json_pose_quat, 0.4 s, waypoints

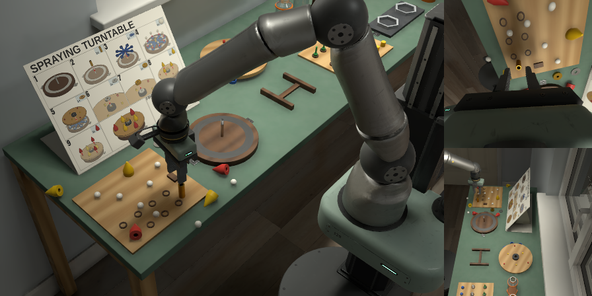R 343 -356 100, 0 0 -100, -17 -98 0, 32. Camera 882 282 978, -53 -49 -69, -68 73 1
{"arm": {"position": [0.343, -0.356, 0.100], "rotation": [0.001, 0.996, -0.087, -0.002], "gripper": 0.032}}

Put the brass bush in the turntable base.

{"arm": {"position": [0.337, -0.356, 0.088], "rotation": [0.000, 0.996, -0.087, 0.001]}}
